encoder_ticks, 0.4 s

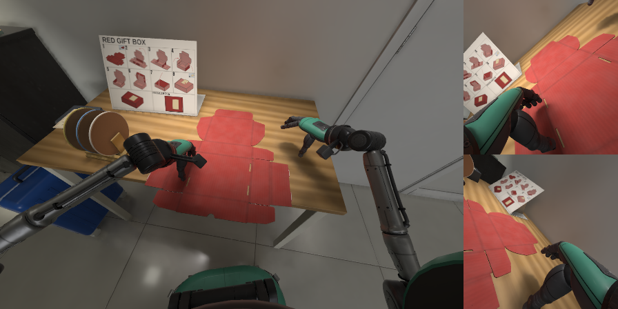R joints 7 26 13 116 50 -61 -20, 532 -284 836, 34 16 -93, 87 33 37, 96, tips 15 -12 123, 21 106 124, 4 106 125, -13 107 122, -28 104 102. L joints 46 44 -55 123 27 -77 47, 480 88 807, 3 1 -100, -96 27 -3, 78, tips 15 -1 125, 21 -94 126, 4 -95 125, -12 -97 122, -28 -97 106. Torso joints 203. Base. Camera 158 -10 1245, 63 -9 -77, -12 -99 2
2129,2339,2195,3372,2617,1355,1817,96,15,-12,123,21,106,124,4,106,125,-13,107,122,-28,104,102,2572,2547,1428,3445,2350,1177,2584,78,15,-1,125,21,-94,126,4,-95,125,-12,-97,122,-28,-97,106,203,0,0,2048

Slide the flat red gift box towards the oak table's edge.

2191,2365,2201,3191,2924,1394,1488,96,15,-12,123,21,106,124,4,106,125,-13,107,122,-28,104,102,2527,2538,1375,3538,2236,1146,2668,83,15,2,124,21,-96,125,4,-96,125,-12,-97,122,-28,-98,106,203,0,0,2048
